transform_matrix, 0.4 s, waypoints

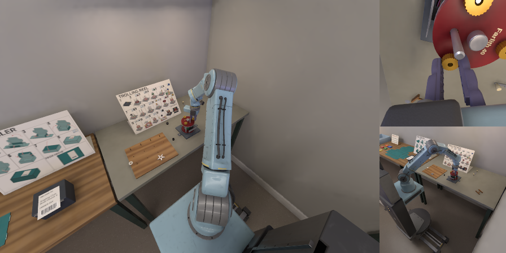R 531 -314 917, 1 0 -100, 88 48 1, 19. Base. Camera 5 135 1512, 57 -44 -70, -61 -79 0
matrix: -0.484 0.875 0.007 0.531 0.875 0.484 0.001 -0.314 -0.002 0.006 -1.000 0.917; gripper: 0.019
base: 0.000 0.000 0.000

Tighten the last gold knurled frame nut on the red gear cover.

matrix: -0.476 0.879 0.002 0.529 0.879 0.476 -0.006 -0.315 -0.006 -0.001 -1.000 0.917; gripper: 0.011
